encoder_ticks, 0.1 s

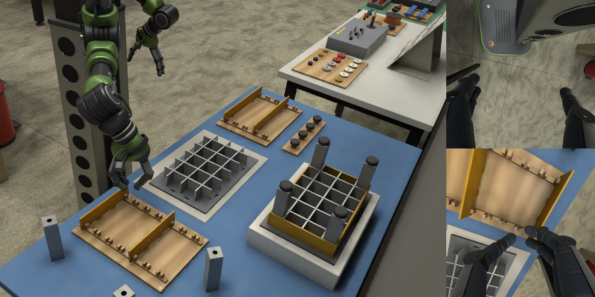R joints 57 -18 112 -144 83 -75, 282 -422 99, -3 -2 -100, -95 -30 4, 14, tips 0 -16 145, 12 15 146, -12 15 147. L joints 3 -62 122 -4 -106 -5, -49 223 78, -10 0 -99, -99 5 10, 126, tips 0 75 145, 12 -74 147, -12 -74 147. Torso joints 788. Base. Camera 727 -1098 822, -24 77 -60, 93 36 9
2695,1838,3327,414,2998,1191,14,0,-16,145,12,15,146,-12,15,147,2077,1344,3434,2002,846,1989,126,0,75,145,12,-74,147,-12,-74,147,788,0,0,2048

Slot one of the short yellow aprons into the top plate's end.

2780,1835,3327,414,2957,1233,14,0,-16,145,12,16,146,-12,15,147,2078,1344,3434,2001,846,1988,126,0,75,145,12,-74,147,-12,-74,147,788,0,0,2048
